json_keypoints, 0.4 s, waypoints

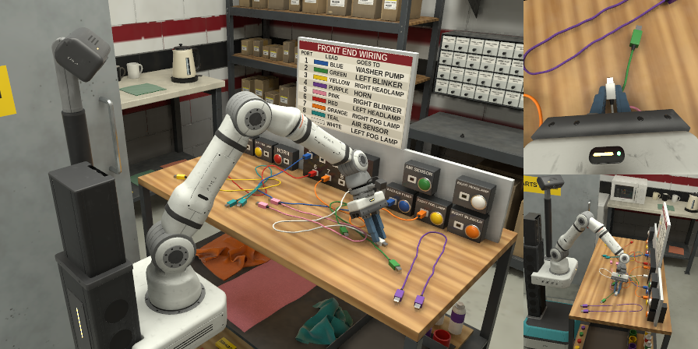R 546 -329 21, -7 -54 -84, -99 15 -1, 17. Base. Camera -522 -926 748, 64 65 -41, 71 -70 0
{"arm": {"points": [555.2, -264.2, 122.3, 564.6, -331.3, 21.6, 528.2, -325.9, 21.3]}, "base": [0.0, 0.0, 0.000]}

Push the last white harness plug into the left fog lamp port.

{"arm": {"points": [472.1, -256.5, 193.7, 479.4, -322.1, 93.0, 459.4, -320.9, 92.8]}, "base": [0.1, 0.0, 0.000]}
